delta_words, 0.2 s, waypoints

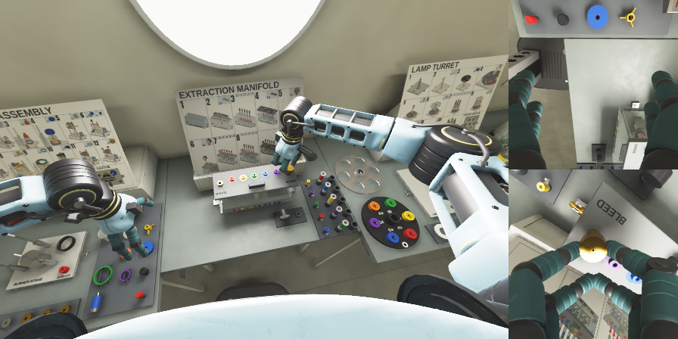R 109 547 399, 0 100 0, -68 0 -73, 17, tips 18 -16 130, 19 17 131, -19 5 126, -19 -5 126. L -296 498 162, 1 100 0, -19 0 98, 112, tips 19 66 131, 19 -66 131, -19 -66 131, -19 66 131. Base. Head -5 55. Camera 717, 0 82 57, 100 0 0

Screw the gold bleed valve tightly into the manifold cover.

R right 2 away 1 cw 8 close 15t501527486i500459473m500475482r500526481 L right 0 tipaway 0t500500500i500500501m500500501r500500500 B500500500 E499500
